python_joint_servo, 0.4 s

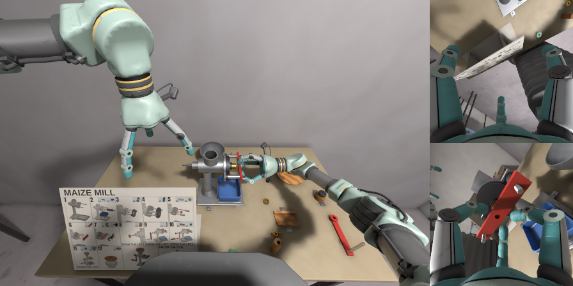R joints 52 36 -65 62 -50 79 -125, 553 -94 960, 0 100 -10, 1 -10 -100, 38, tips 0 -34 141, 19 15 131, -17 15 131. L joints 123 37 -97 114 -97 111 -50, 398 148 1199, 0 0 -100, 0 -100 0, 142, tips 0 82 147, 71 -41 147, -71 -41 147. Torso joints 423. Base. Camera 112 1 1468, 76 1 -65, 1 -100 0
right.servo_j([0.900, 0.624, -1.129, 1.085, -0.879, 1.377, -2.182])
right.gripper.move(0.038)
right.move_thumb(0.000, -0.034, 0.141)
right.move_index(0.019, 0.015, 0.131)
right.move_middle(-0.017, 0.015, 0.131)
left.servo_j([2.154, 0.640, -1.692, 1.995, -1.688, 1.945, -0.871])
left.gripper.move(0.142)
left.move_thumb(0.000, 0.082, 0.147)
left.move_index(0.071, -0.041, 0.147)
left.move_middle(-0.071, -0.041, 0.147)
torso.move(0.423)
base.move(0.000, 0.000, 0.000)

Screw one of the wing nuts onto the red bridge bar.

right.servo_j([0.918, 0.669, -1.148, 1.003, -0.882, 1.512, -2.279])
right.gripper.move(0.048)
right.move_thumb(0.000, -0.032, 0.133)
right.move_index(0.028, 0.016, 0.132)
right.move_middle(-0.028, 0.016, 0.132)
left.servo_j([2.152, 0.641, -1.692, 1.996, -1.689, 1.944, -0.870])
